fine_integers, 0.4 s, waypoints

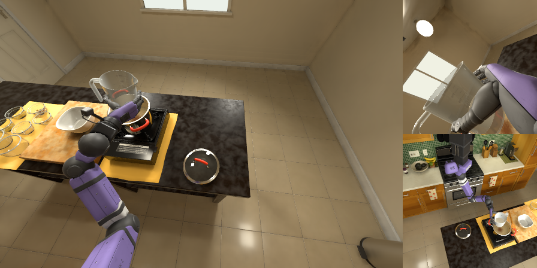R 223 590 1297, 15 99 0, 97 -15 -19, 93, tips 14 -11 122, 21 112 113, 4 110 120, -13 108 118, -28 104 96. Base. Head 55 58. Camera 240 56 1678, 31 43 -85, 82 -57 0
22267,59025,129746,-13935,-9843,-11783,9310,1407,-1079,12177,2102,11211,11301,364,11035,12006,-1265,10772,11789,-2815,10376,9625,0,0,0,9584,10113

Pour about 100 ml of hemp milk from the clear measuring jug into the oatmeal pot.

15168,65936,128885,-13203,-8205,-9762,9246,1372,3124,11979,2156,9322,11795,521,8985,12277,-1137,9259,12195,-2817,10380,9623,-4,6,2,9569,10117
